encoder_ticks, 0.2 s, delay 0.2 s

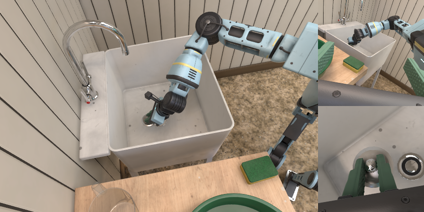R joints 75 93 -72 101 -136 62 100, 403 -690 751, 20 -57 -80, -94 -35 1, 19. L joints 92 35 -27 104 -49 70 -35, 458 86 1153, -22 -97 -7, -98 22 3, 110. Torso joints 337. Camera 754 -299 1619, -41 -37 -83, -58 81 -8
2900,3103,1231,3194,502,2748,3181,19,3096,2443,1739,3236,1490,2846,1644,110,337

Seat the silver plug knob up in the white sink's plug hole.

2854,3040,1204,3118,446,2702,3244,1,3095,2443,1739,3236,1491,2846,1644,110,337
